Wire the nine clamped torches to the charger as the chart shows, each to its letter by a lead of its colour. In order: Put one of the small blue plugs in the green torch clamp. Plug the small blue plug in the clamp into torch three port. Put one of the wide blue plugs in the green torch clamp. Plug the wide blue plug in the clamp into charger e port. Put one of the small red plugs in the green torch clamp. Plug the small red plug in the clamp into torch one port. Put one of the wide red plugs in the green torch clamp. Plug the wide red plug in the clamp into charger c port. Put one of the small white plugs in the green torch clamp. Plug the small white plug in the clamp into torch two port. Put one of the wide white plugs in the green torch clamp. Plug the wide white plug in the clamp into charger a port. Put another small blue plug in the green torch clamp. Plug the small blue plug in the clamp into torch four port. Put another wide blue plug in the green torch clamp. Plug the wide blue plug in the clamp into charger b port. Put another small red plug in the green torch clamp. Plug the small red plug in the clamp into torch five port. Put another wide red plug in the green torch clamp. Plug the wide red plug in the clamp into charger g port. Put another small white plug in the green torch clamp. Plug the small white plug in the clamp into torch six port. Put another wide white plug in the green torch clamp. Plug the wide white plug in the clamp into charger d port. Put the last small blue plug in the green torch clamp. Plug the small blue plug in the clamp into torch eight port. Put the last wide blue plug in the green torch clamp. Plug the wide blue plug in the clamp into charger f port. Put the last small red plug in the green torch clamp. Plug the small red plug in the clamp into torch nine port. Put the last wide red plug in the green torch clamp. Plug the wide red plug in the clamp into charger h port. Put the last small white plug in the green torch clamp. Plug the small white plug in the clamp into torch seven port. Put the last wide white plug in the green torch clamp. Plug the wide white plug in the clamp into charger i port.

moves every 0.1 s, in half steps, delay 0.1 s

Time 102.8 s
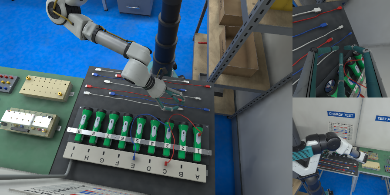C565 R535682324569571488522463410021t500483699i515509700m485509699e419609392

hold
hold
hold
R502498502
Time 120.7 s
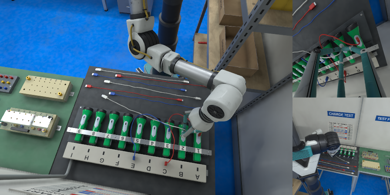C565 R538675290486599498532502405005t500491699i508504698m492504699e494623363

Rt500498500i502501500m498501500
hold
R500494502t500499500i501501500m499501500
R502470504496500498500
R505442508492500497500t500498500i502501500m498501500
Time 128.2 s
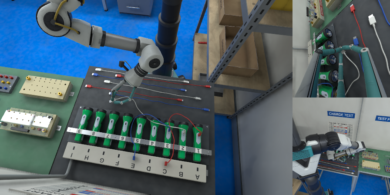C565 R457685331437570465561572534006t500497699i511502698m487506699e422596366

R537494489500444500500t500503498i492499497m506498498
R537496487498444500500
R537500487498446500500
R537502485500446500500t500501500i492499498
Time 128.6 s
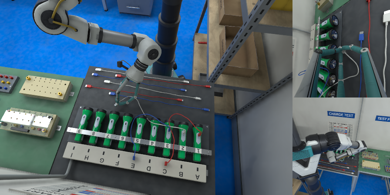C565 R463685327450570449548572550003t500499697i511502698m489504698e420593367

R537504485500446500500e478466498
R537504483500444500500
R537504483500444498500
R537504483500444498500
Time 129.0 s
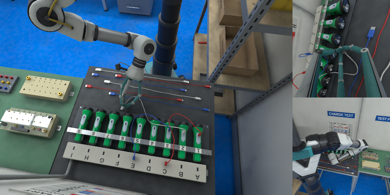C565 R470685324467569436532572562003t500499697i511503699m489504698e417590366

R535504483500446500500
R537504483500446500500
R537506483500444500500
R537506481500444500500
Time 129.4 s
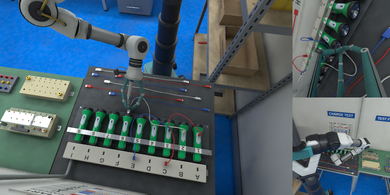C565 R477686320486570429512572568003t500499697i511503699m489504698e414584367

R529504484500452500500
R519502491
hold
hold
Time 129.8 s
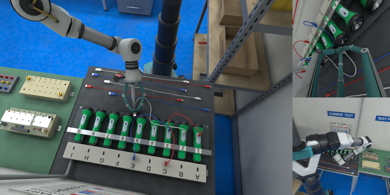C565 R483688317505569428494572569003t500499697i511503699m489504698e411580367

R502496502500498498500
hold
hold
hold
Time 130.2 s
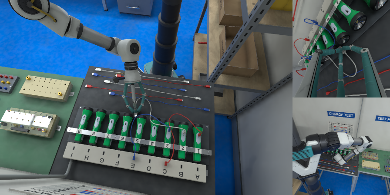C565 R484688317507570429493572569003t500499697i511503699m489504698e410579368

hold
hold
hold
R504500500501508508500
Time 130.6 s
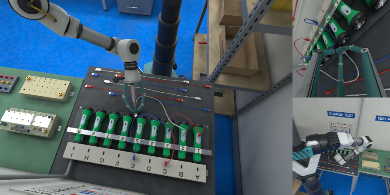C565 R484688317507570429493572569003t500499697i511503699m489504698e410579368

R508502495501518514500
R514502493501526520500
R514502493504528524500
R514504495504530526500
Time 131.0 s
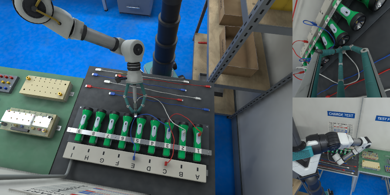C565 R484688316497570429494571570003t500499697i511503699m489504698e415585365

R512504495504528524500
R508506493503522518500
R504508494
Rt500496500i495500498m504501499
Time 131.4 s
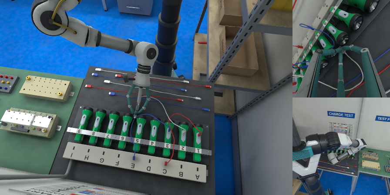C565 R484689315480570432496569572003t500499697i511503699m489504698e422591362

Rt500488502i501503500m499504501
Rt500484502i505506500m495505501
Rt500487502i506507501m495505502
Ri506507501m496504501
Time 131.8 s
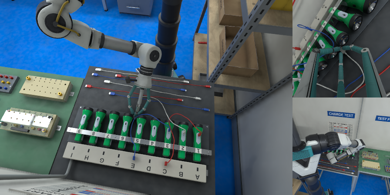C565 R484690314477570433496568573014t500487699i512504698m487507699e423593362

Rt500498500i504505501
Rm496504501
R502498502i500500501
R502492502i498499500m495505502e498490494
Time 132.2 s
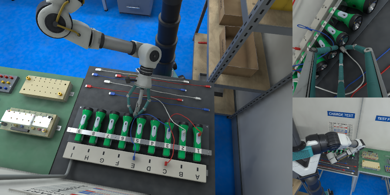C565 R484690314477570433496568573025t500481699i518511700m486507699e423593362

R502486504498500500500t500501500i498498500m497503502
R501488510490500495500t500504499i496497498m503499500
R499494518479500490500t500508498i491494497m510495497
R498502524473500484500t500499500i500499500m500500499
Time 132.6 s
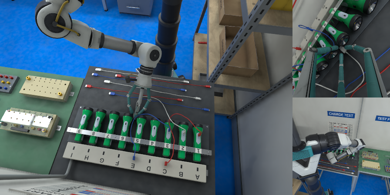C565 R484689314477570432497569572023t500482699i516509699m484509700e423592361

R500506526469500482500i503501501m496502501
R502508526468500480500
R502508526469500482500
R501504520477500486500
